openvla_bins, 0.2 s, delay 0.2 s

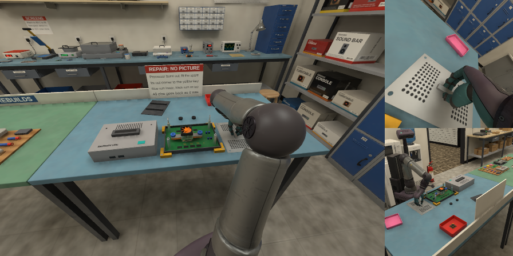R 221 25 734, 0 80 60, 99 -8 10, 9, tips 15 34 124, 24 58 125, 6 58 125, -10 41 58, -21 41 52. Base. Head -24 37. Camera 1342, 0 -80 -61

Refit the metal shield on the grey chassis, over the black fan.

123 105 110 128 122 124 0 128 128 128 128 128 128 128 128 128 128 128 128 128 128 128 128 128 128 128 128
